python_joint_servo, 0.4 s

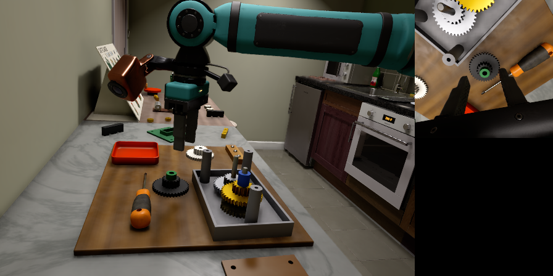R joints 4 16 74 0 89 13, 823 -58 133, 0 0 -100, 30 95 1, 47. Camera 775 509 334, 0 -95 -32, -100 -4 9
arm.servo_j([0.077, 0.284, 1.289, 0.004, 1.559, 0.231])
arm.gripper.move(0.047)

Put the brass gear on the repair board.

arm.servo_j([0.021, 0.114, 1.495, 0.004, 1.526, 0.287])
